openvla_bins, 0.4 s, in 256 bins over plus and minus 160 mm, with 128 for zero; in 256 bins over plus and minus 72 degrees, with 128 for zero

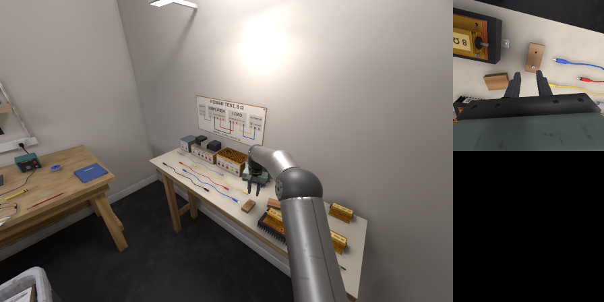R 135 206 846, 0 88 47, -92 -18 35, 30. Base. Camera 684, 0 -88 -47

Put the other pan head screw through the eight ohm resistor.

121 148 146 128 149 139 70 128 128 128
